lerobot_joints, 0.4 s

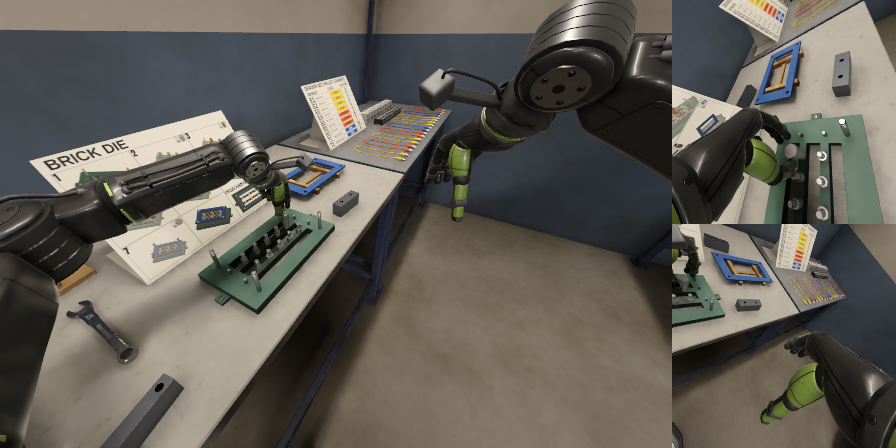R joints 111 48 -74 112 82 -98 62, 457 -183 230, 0 0 -100, 100 0 0, 96, tips 15 -12 123, 21 106 124, 4 106 125, -13 107 122, -28 104 102. L joints 95 33 -87 84 64 -72 55, 624 141 82, 1 -3 -100, -100 -1 -1, 34, tips 15 -22 124, 24 -71 126, 7 -72 125, -10 -41 64, -21 -39 60. Torso joints 310. Base. Camera 109 0 441, 78 0 -62, 0 -100 0
{"right_j1.pos": 110.9, "right_j2.pos": 48.4, "right_j3.pos": -73.7, "right_j4.pos": 112.0, "right_j5.pos": 81.7, "right_j6.pos": -97.8, "right_j7.pos": 61.7, "right_grip.pos": 100, "right_thumb_x.pos": 14.9, "right_thumb_y.pos": -12.0, "right_thumb_z.pos": 123.1, "right_index_x.pos": 21.1, "right_index_y.pos": 105.6, "right_index_z.pos": 124.2, "right_middle_x.pos": 3.9, "right_middle_y.pos": 106.3, "right_middle_z.pos": 125.3, "right_ring_x.pos": -12.6, "right_ring_y.pos": 106.7, "right_ring_z.pos": 121.6, "right_little_x.pos": -28.1, "right_little_y.pos": 104.3, "right_little_z.pos": 102.2, "left_j1.pos": 94.8, "left_j2.pos": 33.0, "left_j3.pos": -86.7, "left_j4.pos": 83.8, "left_j5.pos": 63.9, "left_j6.pos": -71.9, "left_j7.pos": 55.5, "left_grip.pos": 36, "left_thumb_x.pos": 14.7, "left_thumb_y.pos": -22.1, "left_thumb_z.pos": 124.2, "left_index_x.pos": 23.6, "left_index_y.pos": -71.4, "left_index_z.pos": 125.6, "left_middle_x.pos": 6.5, "left_middle_y.pos": -71.7, "left_middle_z.pos": 125.3, "left_ring_x.pos": -9.6, "left_ring_y.pos": -40.6, "left_ring_z.pos": 64.4, "left_little_x.pos": -21.4, "left_little_y.pos": -39.0, "left_little_z.pos": 59.6, "t1.pos": 310.5, "forward.pos": 0.0, "left.pos": 0.0, "turn_left.pos": 0.0}

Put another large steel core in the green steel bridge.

{"right_j1.pos": 111.0, "right_j2.pos": 48.4, "right_j3.pos": -73.7, "right_j4.pos": 112.1, "right_j5.pos": 81.7, "right_j6.pos": -97.8, "right_j7.pos": 61.7, "right_grip.pos": 100, "right_thumb_x.pos": 14.9, "right_thumb_y.pos": -12.0, "right_thumb_z.pos": 123.1, "right_index_x.pos": 21.1, "right_index_y.pos": 105.6, "right_index_z.pos": 124.3, "right_middle_x.pos": 3.9, "right_middle_y.pos": 106.3, "right_middle_z.pos": 125.3, "right_ring_x.pos": -12.6, "right_ring_y.pos": 106.7, "right_ring_z.pos": 121.6, "right_little_x.pos": -28.2, "right_little_y.pos": 104.3, "right_little_z.pos": 102.2, "left_j1.pos": 99.5, "left_j2.pos": 44.0, "left_j3.pos": -84.3, "left_j4.pos": 97.7, "left_j5.pos": 68.6, "left_j6.pos": -77.6, "left_j7.pos": 55.5, "left_grip.pos": 36, "left_thumb_x.pos": 14.9, "left_thumb_y.pos": -21.6, "left_thumb_z.pos": 124.3, "left_index_x.pos": 23.6, "left_index_y.pos": -71.8, "left_index_z.pos": 125.3, "left_middle_x.pos": 6.5, "left_middle_y.pos": -72.5, "left_middle_z.pos": 125.2, "left_ring_x.pos": -9.6, "left_ring_y.pos": -40.6, "left_ring_z.pos": 65.2, "left_little_x.pos": -21.1, "left_little_y.pos": -39.2, "left_little_z.pos": 59.0, "t1.pos": 310.4, "forward.pos": 0.1, "left.pos": 0.0, "turn_left.pos": 0.0}
